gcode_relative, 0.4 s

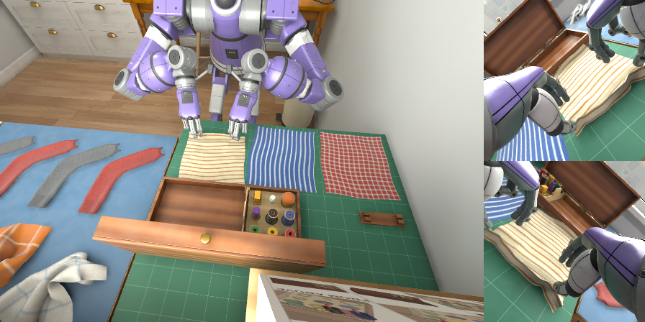R 455 -64 821, 5 1 -100, 97 22 5, 36, tips 15 21 124, 24 73 125, 6 72 125, -10 40 66. L 451 76 821, 4 -1 -100, -98 22 -5, 36, tips 15 -21 124, 24 -72 125, 6 -73 125, -10 -40 66. Base. Camera 978 147 1379, -58 -7 -81, -11 99 0

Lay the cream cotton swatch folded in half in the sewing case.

T1 G91 G1 X41.8 Y-6.2 Z-2.0 A-0.4 B1.4 C-1.5 S36.4
T2 G91 G1 X37.9 Y0.7 Z-1.3 A0.3 B0.9 C1.5 S36.5
